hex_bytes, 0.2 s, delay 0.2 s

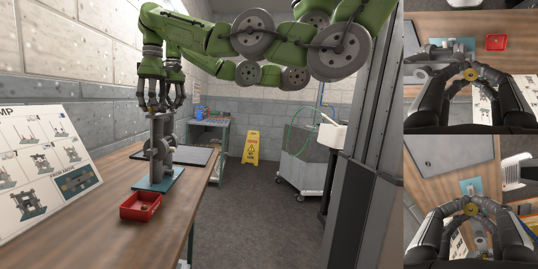R -118 44 827, 0 100 0, 92 0 -39, 1, tips 19 -8 146, 18 9 145, -18 9 146, -18 -8 145. L -153 43 640, 0 100 0, -23 0 -97, 1, tips 19 8 145, 18 -9 145, -18 -8 145, -18 9 145. Base. Camera 318, 1 18 98, 100 -6 0

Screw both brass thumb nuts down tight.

80B80580A803800A90FFF8008008008008008008008008008008008008008008007ED7F6A8DFFF800800800800800800800800800800800800800800800
